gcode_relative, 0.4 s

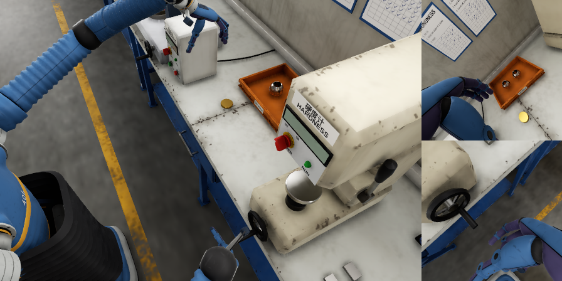R 633 -392 94, 13 79 -60, 22 -61 -76, 44, tips 15 0 143, 15 84 142, 7 35 80, -9 31 70. L 858 148 400, 0 0 -100, -100 0 0, 116, tips 15 27 139, 23 -111 142, 6 -111 142, -10 -112 137. Camera 473 -651 1020, 27 54 -80, 89 -45 0

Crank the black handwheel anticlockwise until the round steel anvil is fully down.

T1 G91 G1 X16.9 Y-4.3 Z-51.7 A7.1 B5.3 C-10.6 S43.6
T2 G91 G1 X0.4 Y-0.1 Z-0.2
